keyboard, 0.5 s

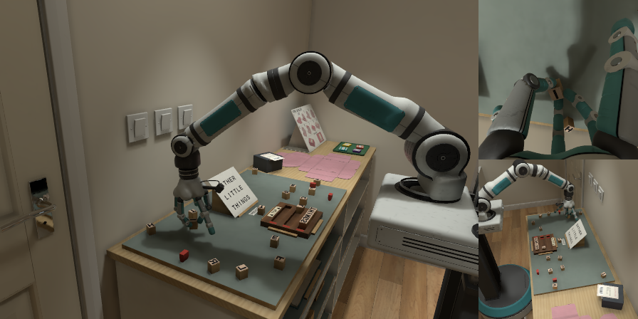R -132 494 923, 8 100 -1, -94 7 -33, 23, tips 0 -19 147, 106 -34 135, 10 14 146, -12 18 147, -106 -35 135. Base. Camera 566, 1 30 96, 100 -3 0

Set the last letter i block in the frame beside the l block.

> d131 r7 w25 k1 e16 l3 x15
